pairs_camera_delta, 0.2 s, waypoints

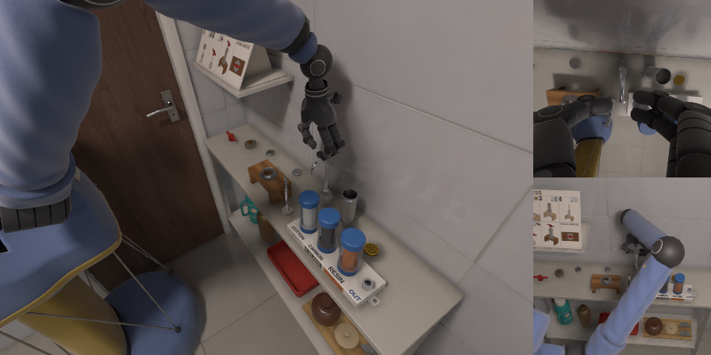R 157 -81 806, 15 73 67, 52 52 -68, 28, tips 0 -26 158, 15 25 160, -15 24 160. Base. Camera 716, -9 -76 -65

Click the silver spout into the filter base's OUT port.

position x=+3 y=+15 z=+14 rotation rx=+0.0 ry=-0.1 rz=+0.1 grip=-1 thumb thumb_x=+0 thumb_y=+0 thumb_z=+0 index index_x=+0 index_y=+0 index_z=+0 middle middle_x=+0 middle_y=+1 middle_z=+0 | base forward=+0 left=+0 turn_left=+0.0
